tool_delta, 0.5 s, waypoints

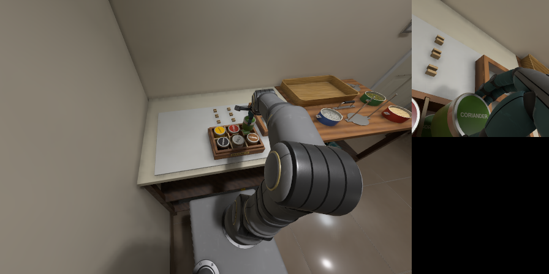R 212 459 477, 0 100 0, 34 0 94, 50, tips 13 7 105, 20 70 105, 5 70 105. Base. Camera 587, 0 78 63, 100 0 0

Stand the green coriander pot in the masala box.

R500500548500500500486t501515499i500492500m500493499 B500500500
